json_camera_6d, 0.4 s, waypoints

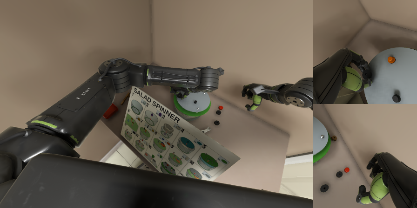R 407 -9 532, 0 56 83, 15 -82 55, 30, tips 16 16 107, 16 77 108, 6 44 75, -10 40 66, -21 40 59. L 120 -48 587, 1 55 83, 56 69 -46, 20, tips 15 -27 125, 24 -62 126, 7 -64 125, -10 -40 66, -21 -39 59. Base. Head 9 56. Camera 603, 0 -56 -83
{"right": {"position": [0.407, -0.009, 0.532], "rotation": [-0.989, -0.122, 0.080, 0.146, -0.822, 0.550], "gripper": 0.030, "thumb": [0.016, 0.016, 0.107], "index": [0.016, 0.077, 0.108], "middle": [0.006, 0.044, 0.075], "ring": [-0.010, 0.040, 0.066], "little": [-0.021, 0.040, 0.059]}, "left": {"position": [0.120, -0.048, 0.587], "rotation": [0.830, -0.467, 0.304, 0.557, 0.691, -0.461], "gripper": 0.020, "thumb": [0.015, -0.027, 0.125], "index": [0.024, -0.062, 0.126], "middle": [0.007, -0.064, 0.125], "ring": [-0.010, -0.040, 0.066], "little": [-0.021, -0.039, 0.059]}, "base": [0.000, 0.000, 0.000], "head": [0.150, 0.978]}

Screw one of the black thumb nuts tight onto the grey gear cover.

{"right": {"position": [0.407, -0.009, 0.532], "rotation": [-0.989, -0.122, 0.080, 0.146, -0.823, 0.550], "gripper": 0.029, "thumb": [0.016, 0.017, 0.107], "index": [0.016, 0.078, 0.108], "middle": [0.006, 0.044, 0.074], "ring": [-0.010, 0.040, 0.066], "little": [-0.021, 0.040, 0.059]}, "left": {"position": [0.121, -0.048, 0.586], "rotation": [0.909, -0.350, 0.227, 0.417, 0.756, -0.505], "gripper": 0.003, "thumb": [0.017, -0.050, 0.118], "index": [0.022, -0.051, 0.122], "middle": [0.006, -0.055, 0.121], "ring": [-0.010, -0.040, 0.061], "little": [-0.020, -0.039, 0.056]}, "base": [0.000, 0.000, 0.000], "head": [0.150, 0.978]}
